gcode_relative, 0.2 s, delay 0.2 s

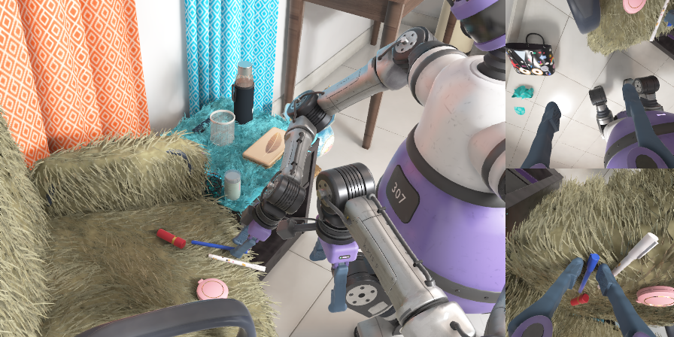R 474 -142 94, 46 -15 -87, 31 95 0, 24. L 376 177 329, 0 0 -100, 0 -100 0, 100. Camera 649 748 1054, -17 -77 -62, -98 19 4

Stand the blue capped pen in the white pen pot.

T1 G91 G1 X0.0 Y0.0 Z0.0 A0.0 B-0.1 C0.0 S0.3
